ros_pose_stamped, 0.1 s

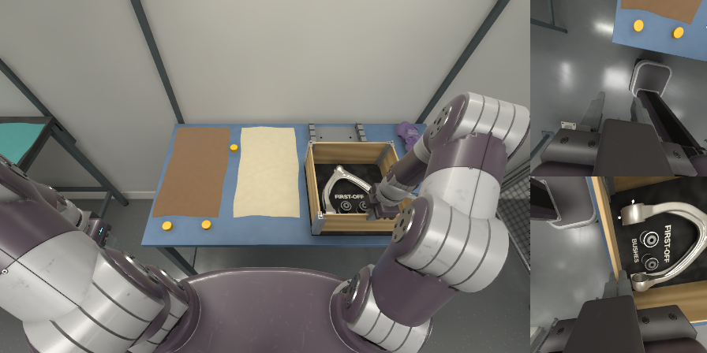R 353 -336 163, 0 1 -100, 100 0 0, 5. L 217 404 268, 0 0 -100, 0 -100 0, 48. Base. Head 0 56. Camera 13 0 890, 56 0 -83, 0 -100 0
right_pose: {position: {x: 0.3530, y: -0.3365, z: 0.1631}, orientation: {x: -0.708, y: -0.706, z: -0.002, w: 0.002}}
right_gripper: {position: 0.0052}
left_pose: {position: {x: 0.2169, y: 0.4043, z: 0.2678}, orientation: {x: -1.000, y: 0.002, z: 0.002, w: 0.001}}
left_gripper: {position: 0.0479}
base: {forward: 0.0000, left: 0.0000, turn_left: 0.000}
head: {pan: 0.000, tilt: 0.977}

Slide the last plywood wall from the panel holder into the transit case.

right_pose: {position: {x: 0.3528, y: -0.3365, z: 0.1583}, orientation: {x: -0.708, y: -0.706, z: -0.002, w: 0.002}}
right_gripper: {position: 0.0003}
left_pose: {position: {x: 0.2167, y: 0.4044, z: 0.2678}, orientation: {x: -1.000, y: 0.002, z: 0.002, w: 0.001}}
base: {forward: 0.0001, left: -0.0001, turn_left: 0.000}
